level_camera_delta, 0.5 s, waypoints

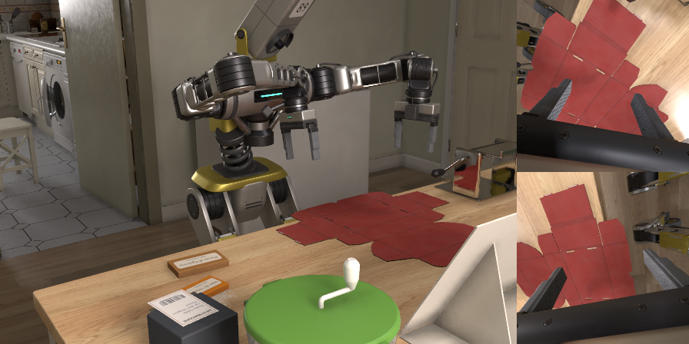R 106 454 1646, 11 98 -17, -53 21 83, 110. L 415 444 1678, -6 100 -6, 79 1 -61, 85. Base. Camera 1397, -1 29 96, 100 3 0

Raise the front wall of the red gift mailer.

R500500500 L492510508497539501501 B500500500
